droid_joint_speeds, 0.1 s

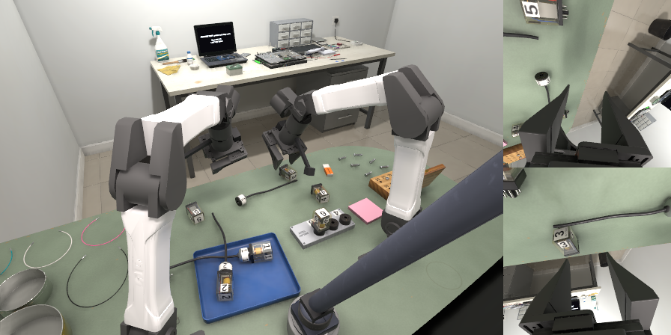R joints 18 9 106 36 93 10, 431 -180 82, 47 10 -87, -13 99 4, 60. L joints 40 23 76 53 99 -52, 455 52 144, 46 -17 -87, 89 6 45, 56. Camera -203 212 611, 74 -33 -59, -42 -91 -2

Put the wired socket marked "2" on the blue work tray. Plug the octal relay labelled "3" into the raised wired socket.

[-0.24, 0.00, 0.25, -0.29, -0.06, -0.38, 0.20, 0.26, 0.83, -0.97, 0.78, 0.02, 0.66, 0.26]
